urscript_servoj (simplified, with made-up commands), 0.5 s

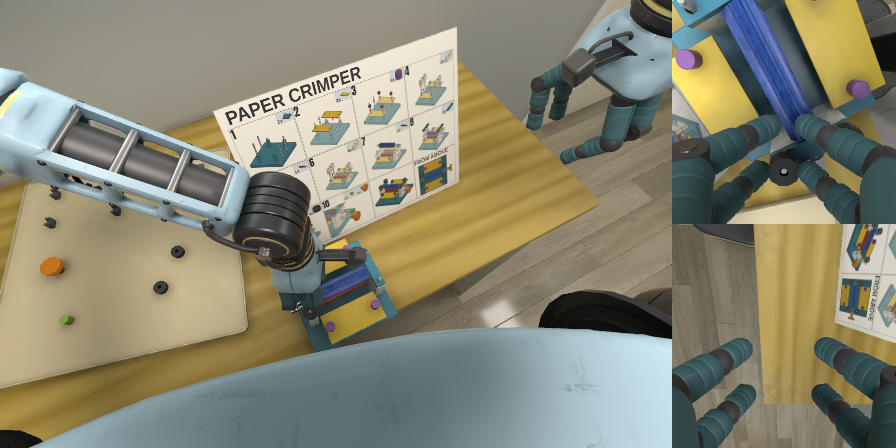R joints 101 91 -76 131 106 -109 28, 323 -343 305, 0 0 -100, 97 24 0, 40, tips 19 -28 131, 19 28 131, -19 28 131, -19 -28 132. L joints 104 13 -119 126 -93 57 -85, 271 -6 99, -2 -8 -100, -97 26 0, 9, tips 19 15 130, 19 -10 129, -19 -17 131, -19 18 130. Torso joints 763. Base. Head -13 63. Camera 115 -15 603, 44 -10 -89, -22 -98 0
right: servoj([1.7546, 1.5949, -1.3254, 2.2791, 1.8530, -1.8972, 0.4856])
right: rq_move(164)
right: set_thumb([0.019, -0.028, 0.131])
right: set_index([0.019, 0.028, 0.131])
right: set_middle([-0.019, 0.028, 0.131])
right: set_ring([-0.019, -0.028, 0.132])
left: servoj([1.8207, 0.2259, -2.0709, 2.1909, -1.6304, 0.9892, -1.4845])
left: rq_move(235)
left: set_thumb([0.019, 0.015, 0.130])
left: set_index([0.019, -0.010, 0.129])
left: set_middle([-0.019, -0.017, 0.131])
left: set_ring([-0.019, 0.018, 0.130])
set_torso([0.763])
set_base([0.000, 0.000, 0.0000])
set_head([-0.2206, 1.1012])

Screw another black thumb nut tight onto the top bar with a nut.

right: servoj([1.7546, 1.5960, -1.3254, 2.2797, 1.8532, -1.8971, 0.4851])
right: rq_move(165)
left: servoj([1.8212, 0.2246, -2.0699, 2.1911, -1.6293, 0.9903, -1.4833])
left: rq_move(253)
left: set_thumb([0.019, 0.012, 0.128])
left: set_index([0.019, -0.008, 0.127])
left: set_middle([-0.019, -0.007, 0.127])
left: set_ring([-0.019, 0.008, 0.127])
set_base([0.000, 0.000, 0.0001])
